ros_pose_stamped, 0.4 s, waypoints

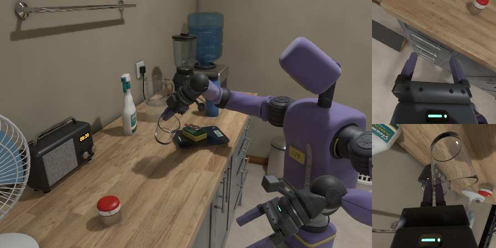R 419 -342 1090, 53 -43 -73, -2 85 -52, 6. L 449 197 1035, 79 -30 -54, -36 -93 0, 68. Camera 743 546 1475, -38 -83 -40, -91 42 -1
right_pose: {position: {x: 0.4193, y: -0.3418, z: 1.0901}, orientation: {x: -0.083, y: 0.926, z: -0.257, w: 0.265}}
right_gripper: {position: 0.0055}
left_pose: {position: {x: 0.4494, y: 0.1973, z: 1.0352}, orientation: {x: 0.863, y: -0.160, z: 0.471, w: 0.088}}
left_gripper: {position: 0.0680}

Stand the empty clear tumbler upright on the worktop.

right_pose: {position: {x: 0.4708, y: -0.2492, z: 1.0770}, orientation: {x: -0.019, y: 0.950, z: -0.158, w: 0.270}}
right_gripper: {position: 0.0000}
left_pose: {position: {x: 0.4489, y: 0.1975, z: 1.0354}, orientation: {x: 0.861, y: -0.167, z: 0.471, w: 0.093}}
